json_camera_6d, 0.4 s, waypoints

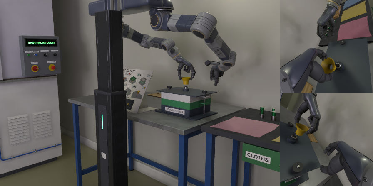R 447 -73 1544, 1 82 57, -2 -57 82, 45, tips 14 16 124, 24 77 125, 6 76 125, -10 40 66, -22 39 60. L 290 -97 1627, 1 99 17, -99 -2 13, 50, tips 15 -15 124, 24 -80 125, 6 -79 125, -10 -43 56, -22 -42 51. Base. Camera 1270, -1 -99 -17
{"right": {"position": [0.447, -0.073, 1.544], "rotation": [-1.000, 0.018, -0.013, -0.021, -0.572, 0.820], "gripper": 0.045, "thumb": [0.014, 0.016, 0.124], "index": [0.024, 0.077, 0.125], "middle": [0.006, 0.076, 0.125], "ring": [-0.010, 0.040, 0.066], "little": [-0.022, 0.039, 0.060]}, "left": {"position": [0.290, -0.097, 1.627], "rotation": [-0.128, 0.168, -0.978, -0.992, -0.016, 0.127], "gripper": 0.050, "thumb": [0.015, -0.015, 0.124], "index": [0.024, -0.080, 0.125], "middle": [0.006, -0.079, 0.125], "ring": [-0.010, -0.043, 0.056], "little": [-0.022, -0.042, 0.051]}, "base": [0.000, 0.000, 0.000]}

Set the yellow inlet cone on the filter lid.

{"right": {"position": [0.447, -0.073, 1.544], "rotation": [-1.000, 0.018, -0.013, -0.021, -0.572, 0.820], "gripper": 0.045, "thumb": [0.014, 0.016, 0.124], "index": [0.024, 0.076, 0.125], "middle": [0.006, 0.076, 0.125], "ring": [-0.010, 0.041, 0.065], "little": [-0.021, 0.039, 0.059]}, "left": {"position": [0.287, -0.086, 1.608], "rotation": [-0.126, 0.168, -0.978, -0.992, -0.015, 0.126], "gripper": 0.035, "thumb": [0.017, -0.036, 0.120], "index": [0.023, -0.069, 0.124], "middle": [0.006, -0.069, 0.123], "ring": [-0.011, -0.044, 0.055], "little": [-0.021, -0.041, 0.051]}, "base": [0.000, 0.000, 0.000]}
